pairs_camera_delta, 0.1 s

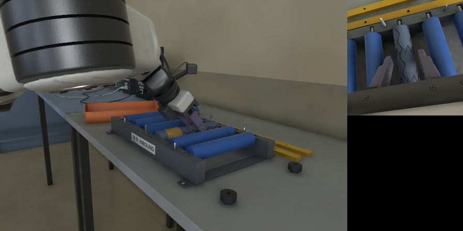R 58 26 685, 56 63 54, 57 19 -80, 48. Base. Camera 1043, 2 -97 -24

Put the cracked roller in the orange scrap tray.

position x=+0 y=+8 z=+2 rotation rx=-0.1 ry=+0.0 rz=+0.0
